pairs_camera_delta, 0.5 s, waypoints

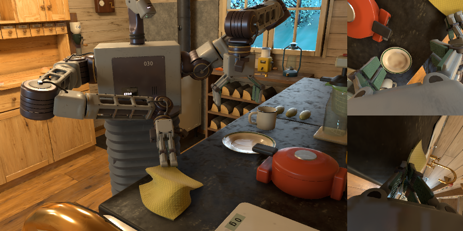R -15 148 924, 13 75 -65, 4 -66 -75, 3. L 195 -41 919, 2 94 34, -99 6 -10, 112. Camera 1383, -3 -94 -34

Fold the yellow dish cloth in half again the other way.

R: position x=-1 y=+1 z=+8 rotation rx=-0.1 ry=+0.1 rz=+0.2 grip=-3 | L: position x=+0 y=+0 z=+0 rotation rx=+0.0 ry=+0.0 rz=-0.1
